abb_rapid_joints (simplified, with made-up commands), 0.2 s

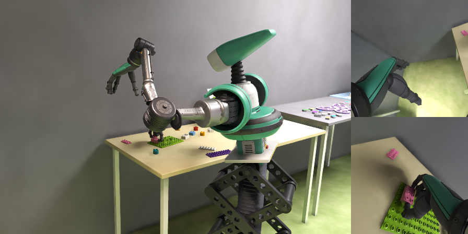R joints 39 34 -29 89 15 -73 48, 618 -287 764, 2 -1 -100, 92 -38 2, 27, tips 16 18 107, 16 75 108, 6 45 63, -10 43 56, -22 42 51. L joints 98 60 -45 110 76 -105 41, 489 263 1164, 0 0 -100, -100 0 0, 96, tips 15 12 123, 21 -106 124, 4 -106 125, -13 -107 122, -28 -104 102. Torso joints 204. Base. Camera -289 1502 1428, 39 -89 -25, -91 -40 2
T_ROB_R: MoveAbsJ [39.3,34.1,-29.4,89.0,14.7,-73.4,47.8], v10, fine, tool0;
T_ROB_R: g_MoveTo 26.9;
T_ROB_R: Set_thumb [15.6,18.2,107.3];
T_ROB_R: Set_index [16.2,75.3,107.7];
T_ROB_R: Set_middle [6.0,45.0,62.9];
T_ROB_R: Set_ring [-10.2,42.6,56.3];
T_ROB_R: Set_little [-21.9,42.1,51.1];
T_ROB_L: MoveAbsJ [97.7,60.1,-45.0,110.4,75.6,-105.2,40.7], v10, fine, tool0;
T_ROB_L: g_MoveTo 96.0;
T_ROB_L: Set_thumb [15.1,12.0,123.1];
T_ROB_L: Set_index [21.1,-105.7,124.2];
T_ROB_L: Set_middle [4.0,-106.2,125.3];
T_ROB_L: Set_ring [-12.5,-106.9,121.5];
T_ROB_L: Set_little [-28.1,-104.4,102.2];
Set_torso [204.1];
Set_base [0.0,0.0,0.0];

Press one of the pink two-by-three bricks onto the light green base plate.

T_ROB_R: MoveAbsJ [39.0,34.1,-29.4,88.6,14.6,-72.8,47.9], v30, fine, tool0;
T_ROB_R: g_MoveTo 12.0;
T_ROB_R: Set_thumb [15.7,31.1,103.3];
T_ROB_R: Set_index [18.4,61.5,103.2];
T_ROB_R: Set_ring [-10.5,42.1,55.8];
T_ROB_R: Set_little [-21.6,42.1,51.2];
T_ROB_L: MoveAbsJ [97.7,60.1,-45.0,110.3,75.6,-105.2,40.7], v10, fine, tool0;
Set_base [0.1,0.2,0.0];
